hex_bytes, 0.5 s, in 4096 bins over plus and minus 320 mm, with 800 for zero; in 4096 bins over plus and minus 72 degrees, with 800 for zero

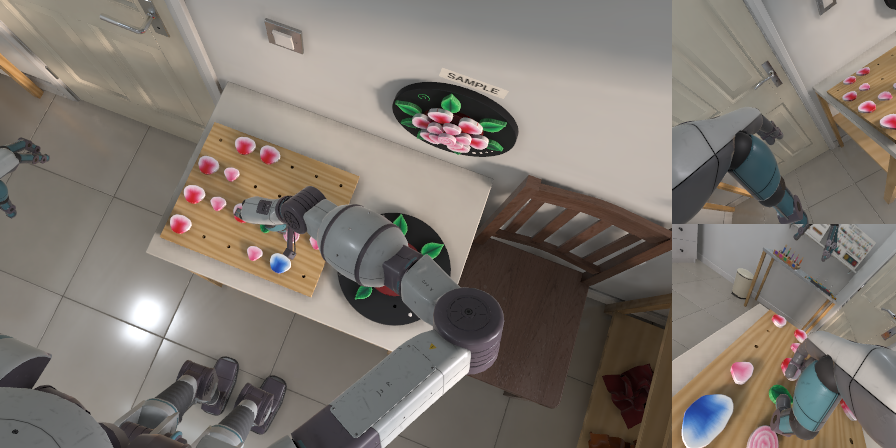R -180 1366 321, -1 100 0, -94 -1 35, 18, tips 24 31 133, 25 85 136, 9 54 93. L -701 1176 370, 0 100 1, -36 1 -93, 119, tips 22 14 152, 30 -130 154, 6 -130 154. Base. Camera 1412, 0 97 23, 100 0 0

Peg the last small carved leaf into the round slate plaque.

8007F58358068057FAD85800800800800800800800800800800800800800800800000800800800800800800800800800800800800
